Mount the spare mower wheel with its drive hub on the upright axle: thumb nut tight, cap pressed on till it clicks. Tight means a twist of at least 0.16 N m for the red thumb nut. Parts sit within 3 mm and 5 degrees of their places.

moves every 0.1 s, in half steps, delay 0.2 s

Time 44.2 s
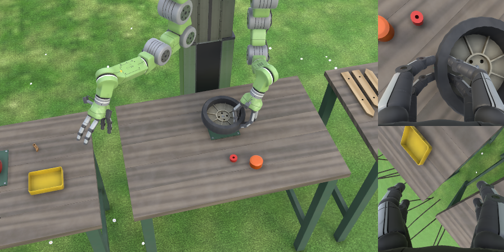C550 R399850527472588462546547575126t518426647i518574647m482574647r482426647e461813612 L553875565462588472419483556014t518515646i518485646m482485646r482515646e576852653

hold
hold
L504484502
L504468502
L504458502
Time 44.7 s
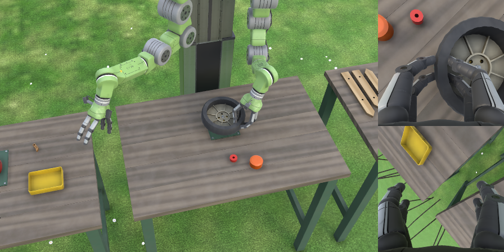C550 R399851527472588462546547575126t518426647i518574647m482574647r482426647e461813612 L553875566462588472419483556014t518515646i518485646m482485646r482515646e576852653

L506456501i499525489m499529486r499466479
L506456499t501473485i499523490r499466478
L506460501
L506468499i499522491m499528487r499465478
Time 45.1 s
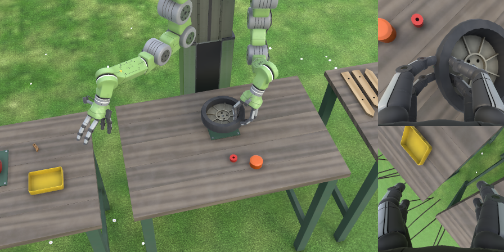C550 R399851527472588462546547575126t518426647i518574647m482574647r482426647e461813612 L552869566463589473419483557014t518517647i518487645m482485645r482516647e576850651

Li499523490m499528487r499465478
Li499525489m499529487r499466479
hold
hold
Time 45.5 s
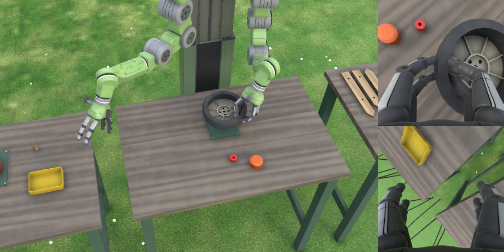C550 R399850527472588462546547575126t518426647i518574647m482574647r482426647e461813612 L553865565462588472419484557014t518516646i518486646m482484646r482515646e576849649

hold
L500496504
hold
hold
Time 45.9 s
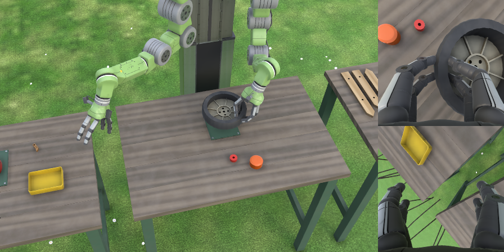C550 R399851527472588462546547575126t518426647i518574647m482574647r482426647e461813612 L553865565462588472419483557014t518516646i518486646m482484646r482515646e576849649

hold
L502504504
L502514504500498502500
L504520502
L504520502
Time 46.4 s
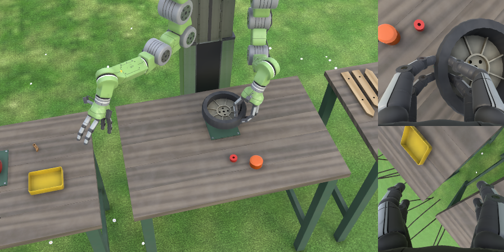C550 R399850527472588462546547575126t518426647i518574647m482574647r482426647e460813612 L553866566462588472419483557014t518516646i518486646m482484646r482515646e576849650

L504516502500498502500
L504518502500498500500
L502518502
L502518504500500502500i499526488m499530486r499466479
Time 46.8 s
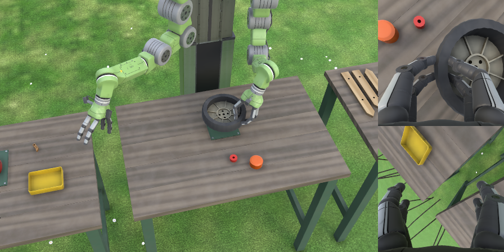C550 R399850527472588462546547575126t518426647i518574647m482574647r482426647e460813612 L553870565463588471418484555014t518516646i518486646m482484646r482515646e576851652

L501512506i499528486m499531485r499467479
L503504508500500500500
L501500508i499531485m499532484r499468481
hold
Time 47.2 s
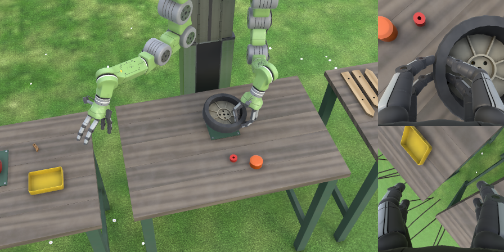C550 R399851527472588462546547575126t518426647i518574647m482574647r482426647e460813612 L553873566463588470418484555014t518513645i518483647m482483647r482513645e576852654

L495500505
hold
L494498503
Lt500478488i499531484m499533483r499469481
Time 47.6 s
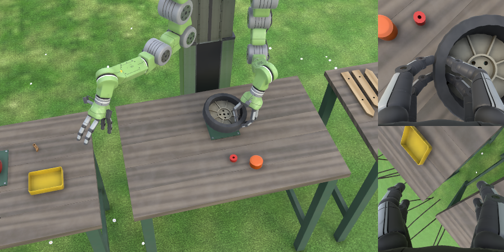C550 R399850527472588462546547575126t518426647i518574647m482574647r482426647e460813612 L553873566464588470418485555014t519513645i518483647m482483647r482513645e576852654

L496500502
L498500500
L500500500
L504498500
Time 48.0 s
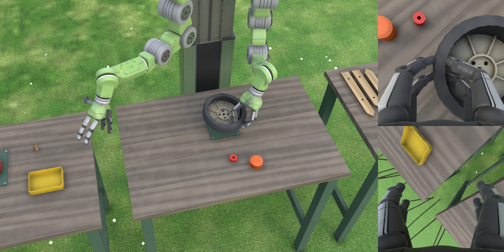C550 R399850527472588462546547575126t518426647i518574647m482574647r482426647e461813612 L553874566464588470418485555014t518513645i518483647m482483647r482513645e576852654

L506498503
L508498503
L505498505
hold
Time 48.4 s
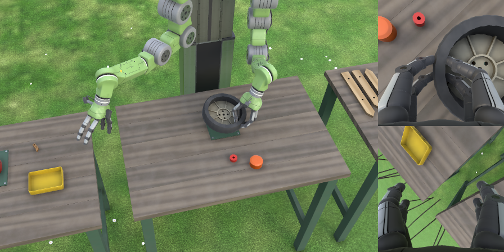C550 R399851527472588462546547575126t518426647i518574647m482574647r482426647e460813612 L553874565464588470418485555014t518513645i518483647m482483647r482513645e576852653

hold
Lt500478489i499532484r499469482
hold
L500502504
L498508504
L497508506m499534482
